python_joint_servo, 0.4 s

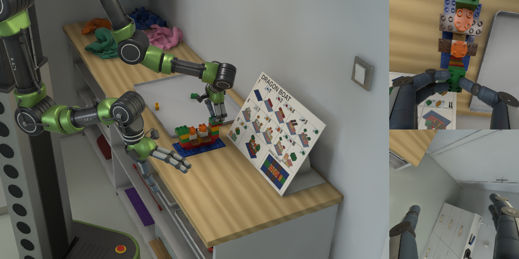R joints 6 -1 116 0 -106 -1, 560 -268 1074, 75 -7 -66, 66 -5 75, 126, tips 0 -75 146, 12 74 147, -12 74 147. L joints 11 16 65 -33 -104 -57, 496 361 875, 0 0 -100, -72 70 0, 14, tips 0 17 129, 12 -15 131, -12 -15 131. Torso joints 797. Base. Camera 1057 -1452 2106, -28 78 -56, 94 33 0
right.servo_j([0.101, -0.012, 2.022, -0.003, -1.859, -0.018])
right.gripper.move(0.126)
right.move_thumb(0.000, -0.075, 0.146)
right.move_index(0.012, 0.074, 0.147)
right.move_middle(-0.012, 0.074, 0.147)
left.servo_j([0.192, 0.284, 1.128, -0.574, -1.815, -0.986])
left.gripper.move(0.014)
left.move_thumb(0.000, 0.017, 0.129)
left.move_index(0.012, -0.015, 0.131)
left.move_middle(-0.012, -0.015, 0.131)
torso.move(0.797)
base.move(0.000, 0.000, 0.000)

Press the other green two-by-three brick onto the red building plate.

right.servo_j([0.098, -0.009, 2.019, -0.005, -1.859, -0.016])
left.servo_j([0.193, 0.299, 1.050, -0.566, -1.771, -0.956])
left.gripper.move(0.000)
left.move_thumb(0.000, 0.012, 0.127)
left.move_index(0.012, -0.012, 0.130)
left.move_middle(-0.012, -0.011, 0.129)
